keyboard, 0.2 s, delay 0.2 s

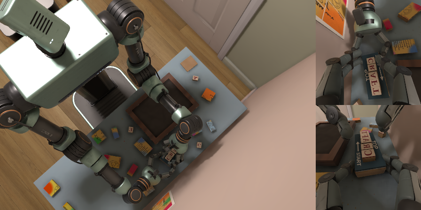R 40 1335 -37, 63 47 62, 71 -1 -71, 60, tips 0 -37 144, 12 38 147, -12 42 147. L 47 1256 -25, -34 77 -54, -61 25 75, 32, tips 0 25 145, 12 -24 146, -12 -25 147. Base. Camera 1361, 0 99 17, 100 0 0

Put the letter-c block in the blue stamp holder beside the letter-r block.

R> a6 s4 e4 x15 L> d9 r14 w29 x1
